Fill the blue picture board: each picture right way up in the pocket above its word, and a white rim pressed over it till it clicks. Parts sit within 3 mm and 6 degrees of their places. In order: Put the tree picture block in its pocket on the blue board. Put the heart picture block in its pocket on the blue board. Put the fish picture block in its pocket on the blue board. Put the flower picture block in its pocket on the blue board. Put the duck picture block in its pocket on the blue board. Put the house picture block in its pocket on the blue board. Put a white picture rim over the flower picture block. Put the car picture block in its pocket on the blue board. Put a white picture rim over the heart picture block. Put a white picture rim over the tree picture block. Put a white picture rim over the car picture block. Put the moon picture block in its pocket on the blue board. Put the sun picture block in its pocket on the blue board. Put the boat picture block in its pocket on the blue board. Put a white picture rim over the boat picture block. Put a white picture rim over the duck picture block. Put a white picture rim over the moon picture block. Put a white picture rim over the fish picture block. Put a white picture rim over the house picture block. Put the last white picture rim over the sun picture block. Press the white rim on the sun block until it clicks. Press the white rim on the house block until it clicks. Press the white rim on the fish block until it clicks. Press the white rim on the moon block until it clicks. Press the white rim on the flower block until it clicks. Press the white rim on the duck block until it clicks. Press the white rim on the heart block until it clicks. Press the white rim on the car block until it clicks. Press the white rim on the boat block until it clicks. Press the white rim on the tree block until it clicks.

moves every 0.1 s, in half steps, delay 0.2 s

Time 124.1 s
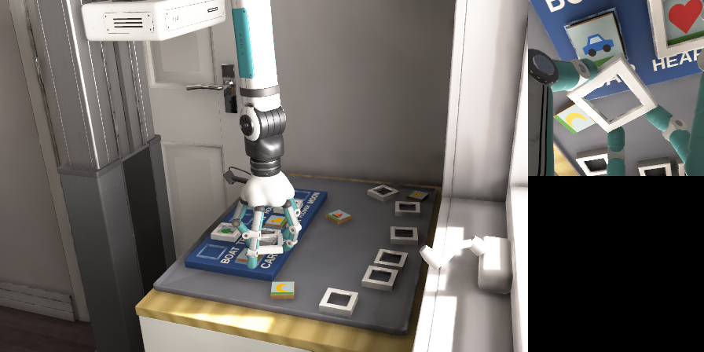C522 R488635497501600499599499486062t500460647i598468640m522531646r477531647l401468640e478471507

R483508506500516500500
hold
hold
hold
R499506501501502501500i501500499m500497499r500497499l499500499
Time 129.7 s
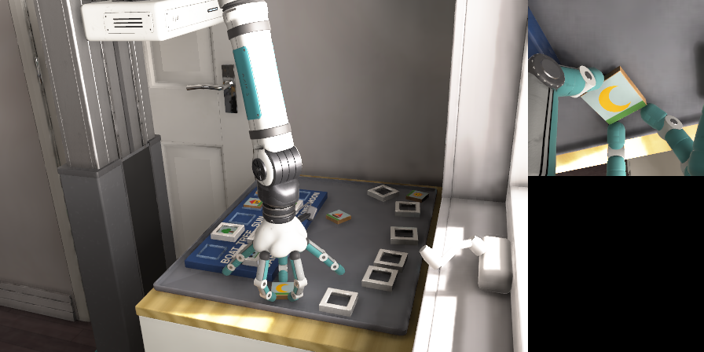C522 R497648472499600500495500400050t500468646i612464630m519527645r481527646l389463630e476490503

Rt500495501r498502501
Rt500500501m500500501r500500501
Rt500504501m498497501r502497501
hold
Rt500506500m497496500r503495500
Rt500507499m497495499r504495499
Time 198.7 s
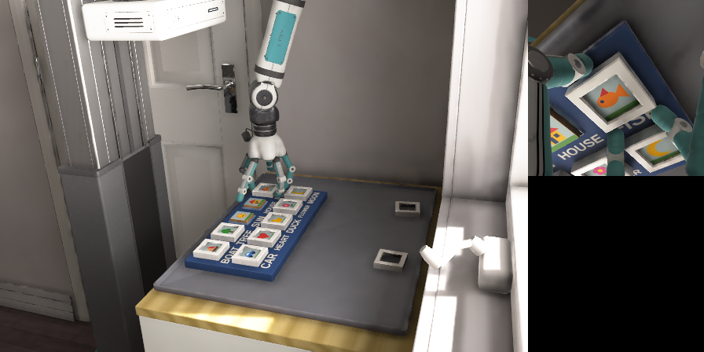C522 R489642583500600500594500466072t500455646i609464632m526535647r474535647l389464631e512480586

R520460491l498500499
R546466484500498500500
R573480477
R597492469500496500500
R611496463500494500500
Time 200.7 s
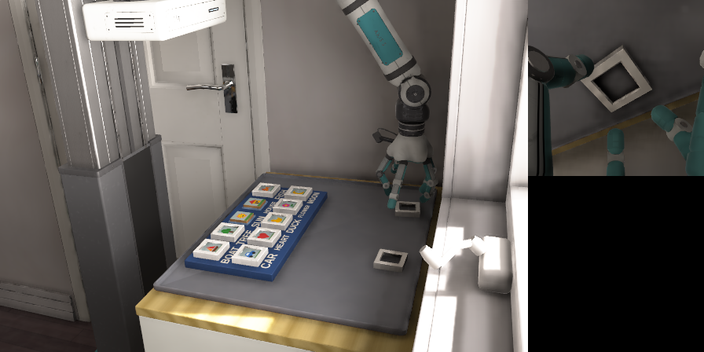C522 R576638555499600500598501478072t500456647i610465632m526535647r474535647l387464629e512496563

hold
R500512500
R500526500
R497534500
R497532497
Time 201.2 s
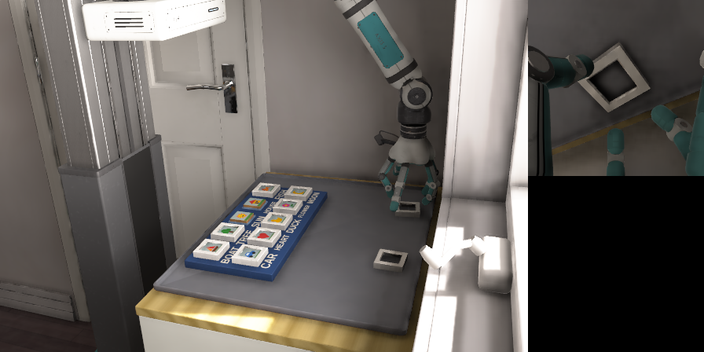C522 R576642555500600500598500478072t500456647i610465632m526535647r474535647l387464629e512499563

R496524499
R497516500
hold
R499500499
hold
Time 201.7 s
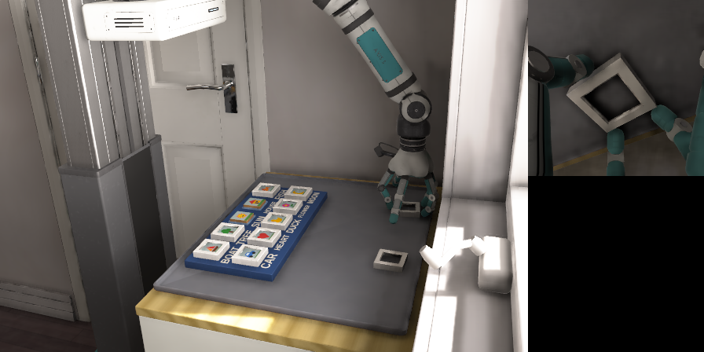C522 R576647556500600500598500478072t500456647i610465632m526535647r474535647l387464629e512506564

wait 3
Rt500503500i503499497m497497500r503496500
Rt500505500m497496500r504495500
Rm497496500
Rt500505500m497496500r504495499
Rt500499500m497496500r501499499
Rt500504499i502499498m498497499r503496499l502500501
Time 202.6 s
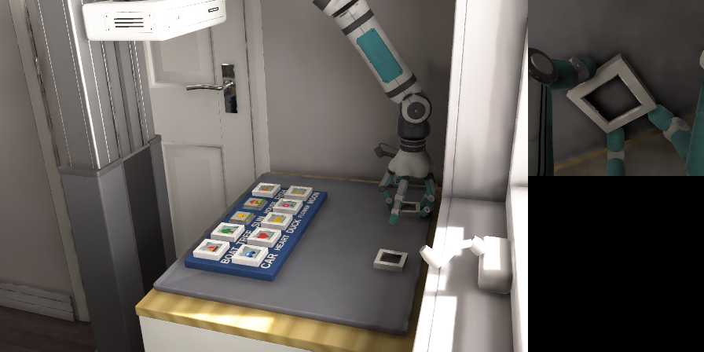C522 R576647555500600500598500478064t500460647i610465632m523532647r477532647l387464629e512506564

Rt500505498i499500500r503496498l505501504
Rt500507498i498501502r502496499l506502505
Ri497501502m499497499l506502505
Rt500505499i499500501l506502505
R497492500i499500501r501496499l506502505
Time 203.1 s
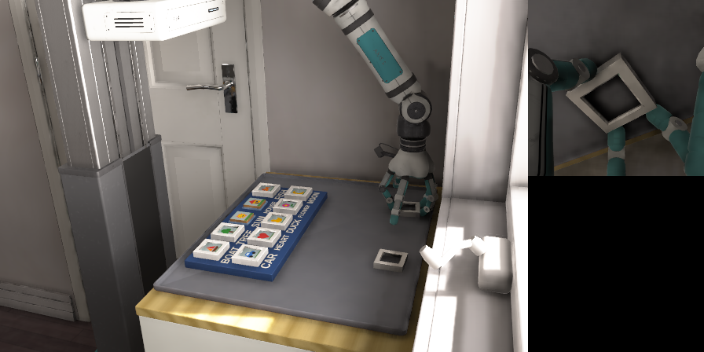C522 R576647555500600500598500478062t500460646i606466635m522531647r478531647l393465634e511506564

R497482500i497501502l506502504
R493470499i498501501l505502503
R483460500
R460456500500502500500i497501502m499496499l502501501
R432456504i495502503r501496499l501500501
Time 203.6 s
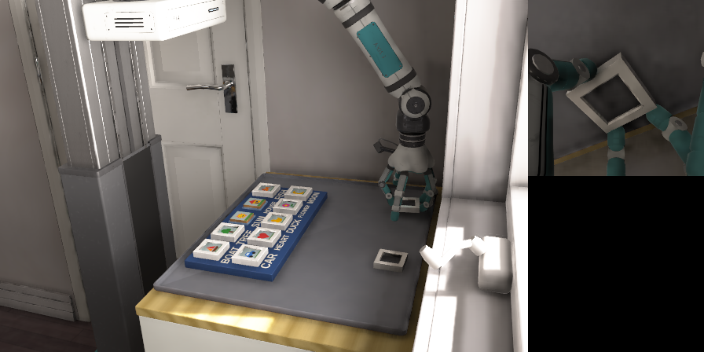C522 R575642556500600500598500478062t500460647i604467637m522531647r478531647l401468639e512498563

R404462507500504500500
R381472510500504500500
R370482510500506500500
R364492510
R364498510500506503500
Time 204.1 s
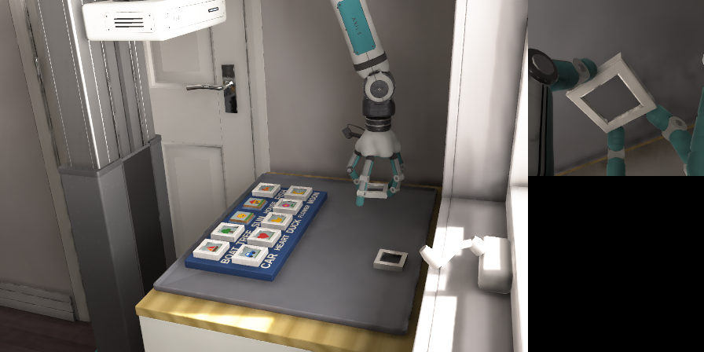C522 R550633558501600500597499475062t500460647i598468640m523531647r478531647l402468640e511476563

R364500510500506506500
R364498510501506504500
R364498510500504500500m500496499r500495499
R364502510500504497500
R367504510500506500500
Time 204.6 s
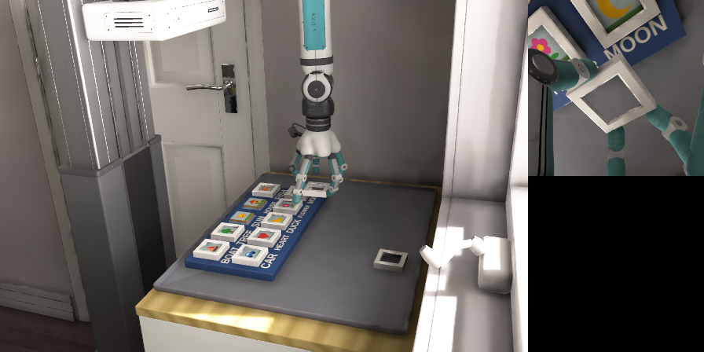C522 R514633561500600500595500470062t500460647i598468640m523531647r478530647l402468640e509469562

R377508511
R393514510500504500500
R418516507500504500500
R448514502
R475508500
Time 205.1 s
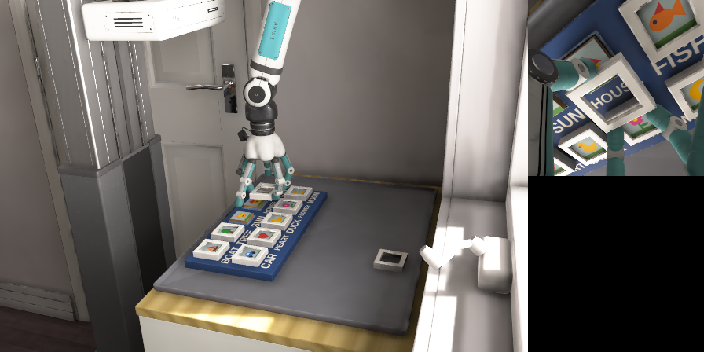C522 R485636564500600500594500466062t500460647i598468640m523531647r478530647l402468640e510475559

hold
R497500500
hold
hold
R499506499i501499500r500497499l499500499
R500512497501498499500t500504499i502499499m500498500r500498500l498499499
